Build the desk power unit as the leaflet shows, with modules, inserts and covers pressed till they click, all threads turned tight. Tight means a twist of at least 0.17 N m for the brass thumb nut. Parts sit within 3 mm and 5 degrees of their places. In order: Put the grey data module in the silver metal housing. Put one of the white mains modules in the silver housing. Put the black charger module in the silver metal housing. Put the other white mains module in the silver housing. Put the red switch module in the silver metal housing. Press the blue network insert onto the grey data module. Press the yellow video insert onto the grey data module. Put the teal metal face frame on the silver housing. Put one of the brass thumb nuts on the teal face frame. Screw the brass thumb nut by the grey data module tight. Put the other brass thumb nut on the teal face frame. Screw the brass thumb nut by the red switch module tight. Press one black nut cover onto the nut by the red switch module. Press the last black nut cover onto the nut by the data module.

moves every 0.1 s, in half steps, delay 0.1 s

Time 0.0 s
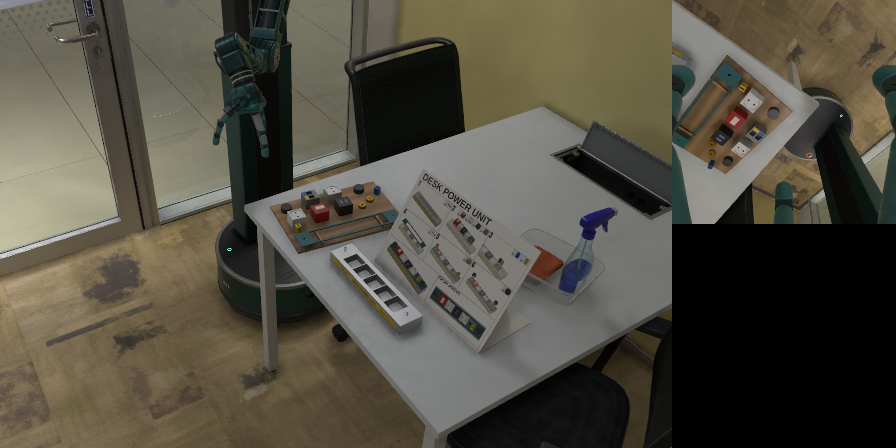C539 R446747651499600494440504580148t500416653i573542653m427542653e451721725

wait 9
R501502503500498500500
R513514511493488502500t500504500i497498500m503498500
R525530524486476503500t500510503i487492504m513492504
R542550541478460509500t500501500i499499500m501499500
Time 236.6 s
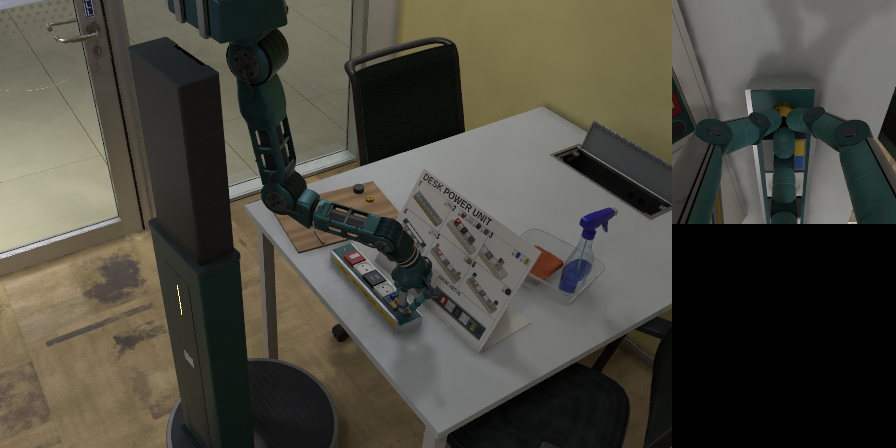C539 R551814563499600500400499491007t500486654i510506653m491505653e474743587

R500504500502392501500t500504498
R503504499502390501500i500500501
R503504499502390501500m498501500
R503504499502388501500i499500500
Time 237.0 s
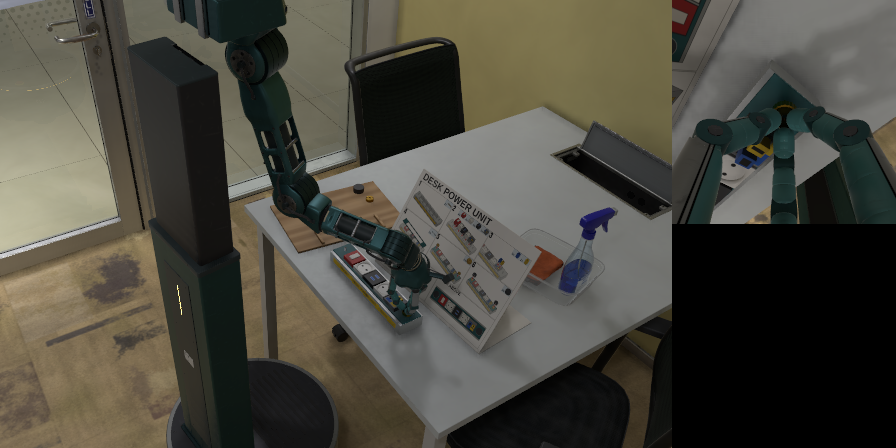C539 R551814563499600499433499425006t500489653i510506653m490506653e482741581

R502504501502388501500
R501504503502390501500m499500500
R499502502501390503500
R499502502501390503500m500500501
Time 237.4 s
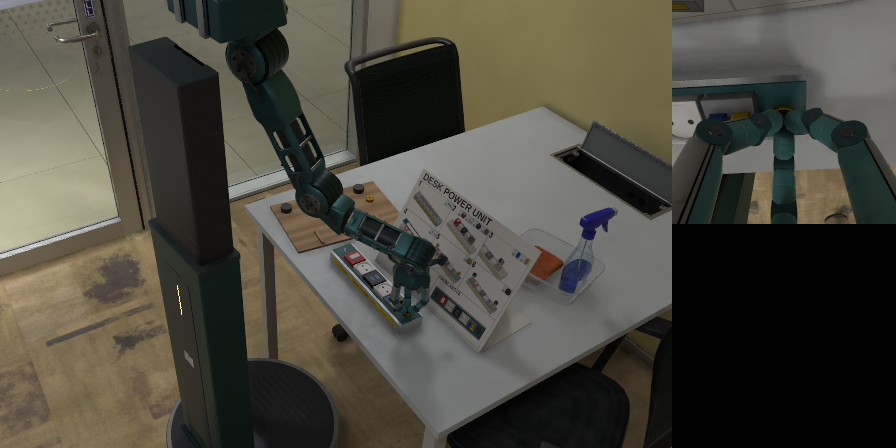C539 R551814563501600499507499400004t500490652i508505653m490506653e496735574

R499502502501390503500i502501500m501500500
R499502502501392503500
R499502502499392502500
R499502502500390500500
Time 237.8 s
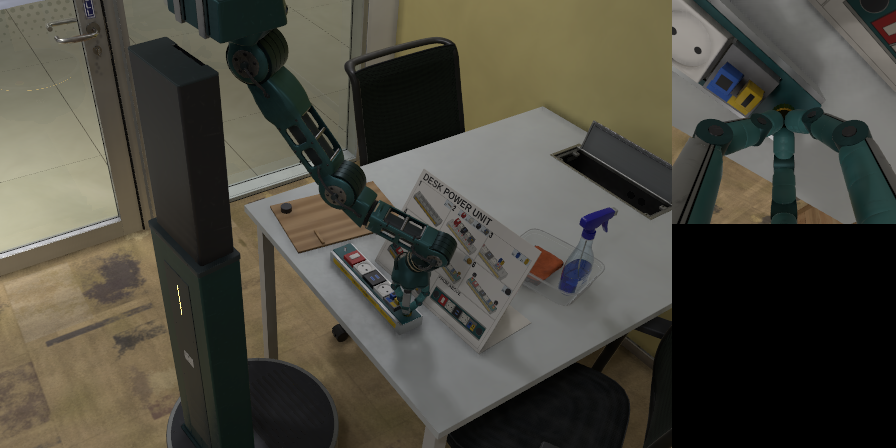C539 R551814563501600500576499436004t500490652i509505652m491505652e509727573

R499502502500390500500
R498502499497392501500
R500502500497392501500i500500501
R500502500498392499500
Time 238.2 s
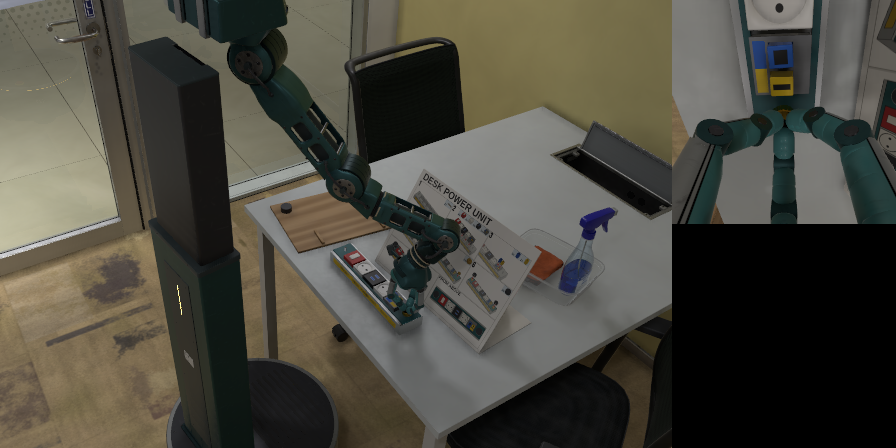C539 R551814563501600500600499510004t500490652i510506652m491505652e510728579

R500502500498410499500
R497502501497452501500
hold
hold
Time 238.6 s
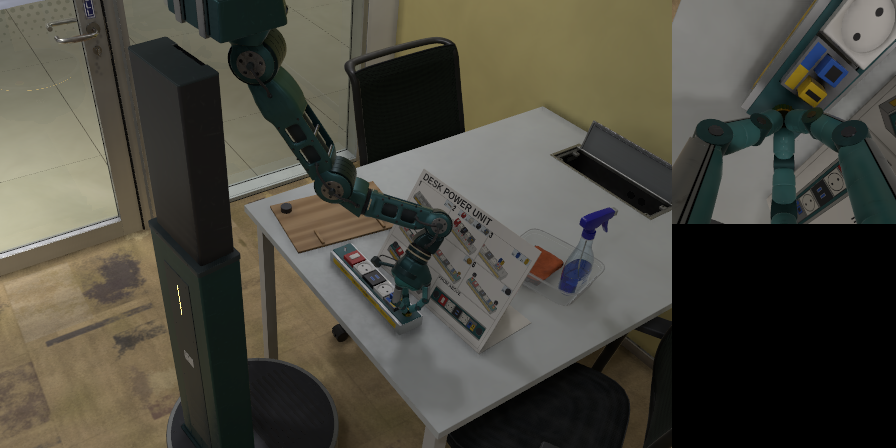C539 R551814563500600500576500565004t500490652i509505653m491505652e503733585

R500502500501456498500
R500502500501412498500
R499502502500394500500i501500500
R499502502500392500500
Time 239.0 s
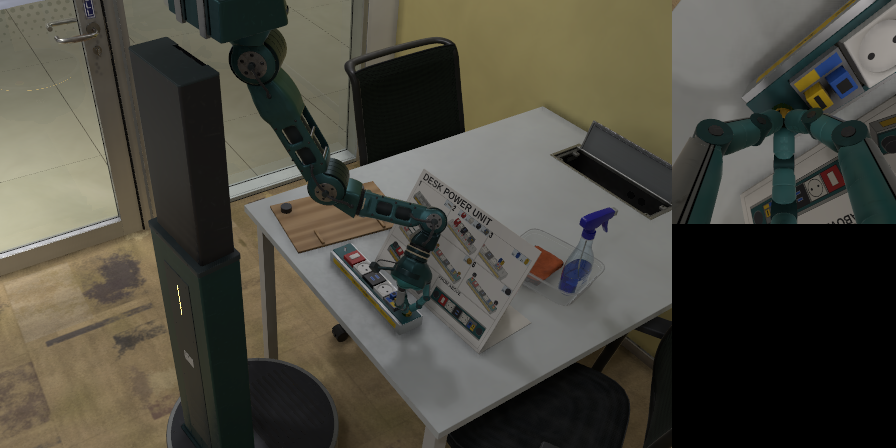C539 R551814563500600501553499585004t500490652i509505653m491505652e498736587

R500502500501390498500
R501502498499390497500
R500502500499392497500
R500502500501394498500
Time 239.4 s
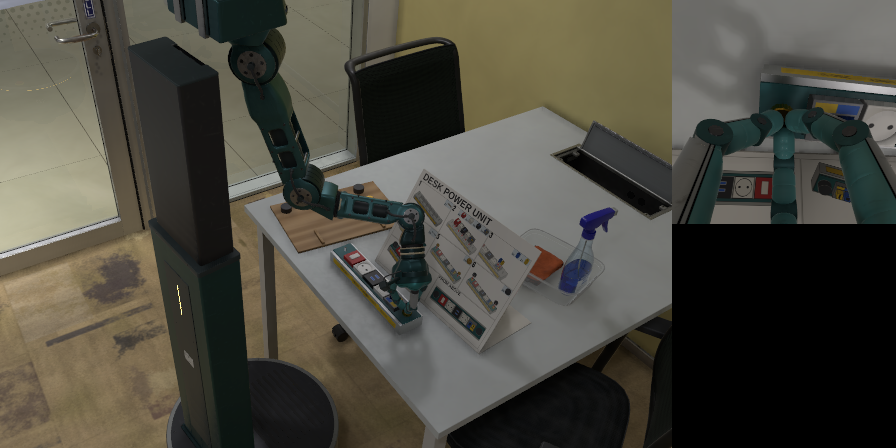C539 R551814563499600500476499597004t500490652i509505653m491505652e483741589

R500502500501400498500
R500502500501408496500
R502508501501432496500
R502516501501466498500
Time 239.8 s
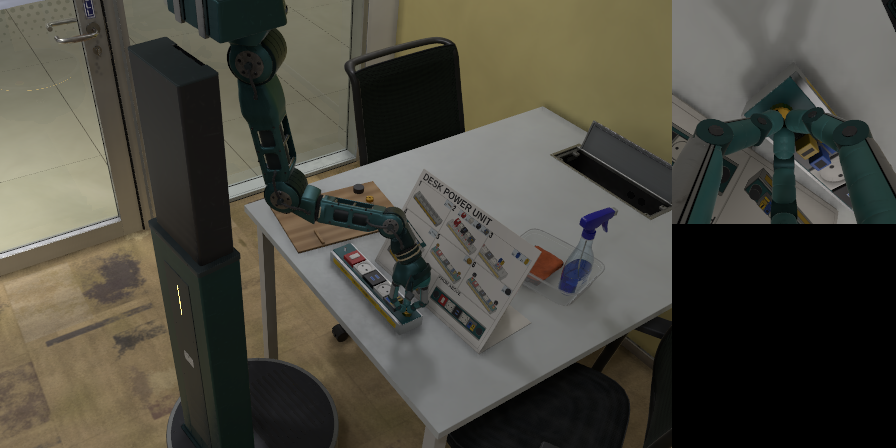C539 R550814563499600500417499556004t500490652i509505652m491505652e474743589

R501520503502508501500
R499520502502550501500m500500501
R499520502502578501500i500500501
R499520502502594501500t500498501
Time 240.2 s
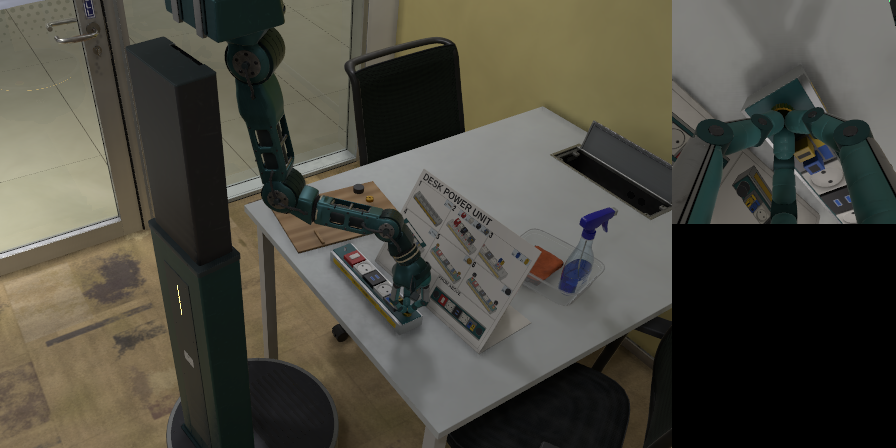C539 R551814563500600500418500557003t500491652i509505652m491505652e474743589

R499520502502606501500
R499520502502610501500m500500501
R499520502501612503500t500498502
R500520500501612503500t500497502
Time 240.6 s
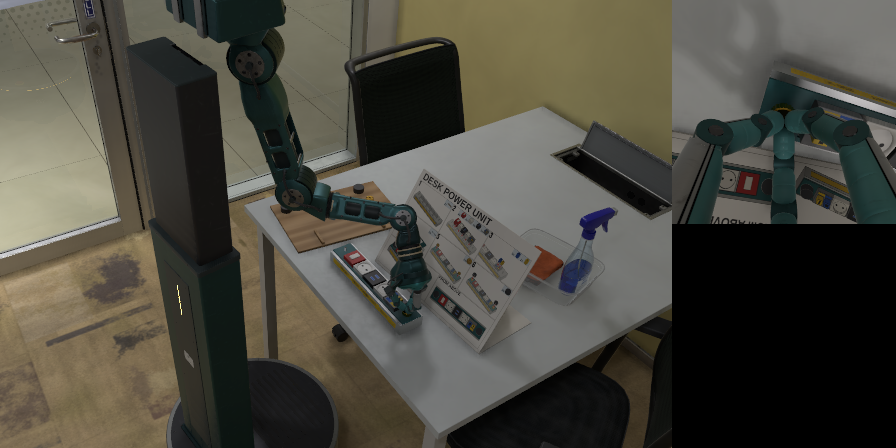C539 R551814563501600501475500597003t500491652i509505652m491505652e483741589

R500520500501612503500m500500501
R499522502501612503500
R499522502501612503500
R497522501501612503500i501500501
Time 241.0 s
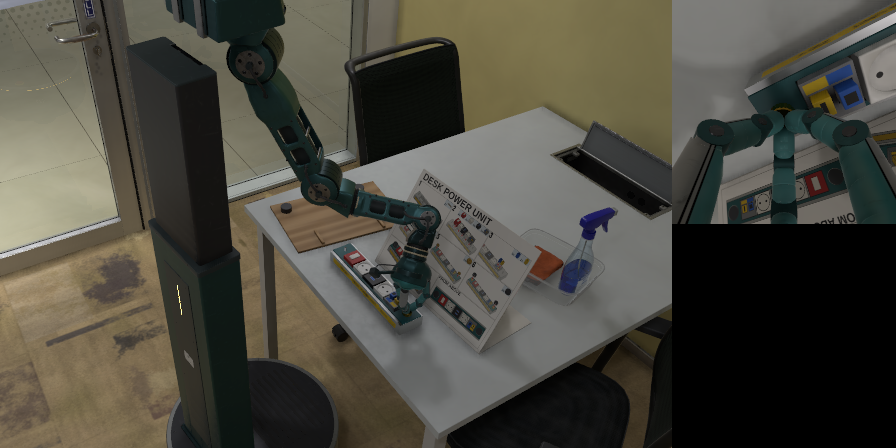C539 R551814563501600500552499585003t500491652i509505652m491505652e498736587

R497522501501610503500t500496502
R497522501502610501500
R497522501502612501500
R497522501502612501500
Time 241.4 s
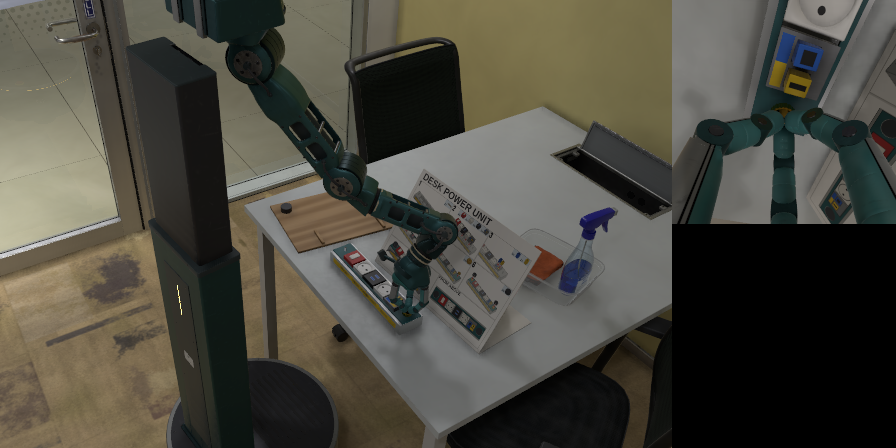C539 R551814563501600499597499523003t500490652i508505652m492505652e511727581

R497522503502612501500i501501502
R497522503502612501500m499501502
R497522503502612501500t500496503i502501502
R497522503502612501500t500495503
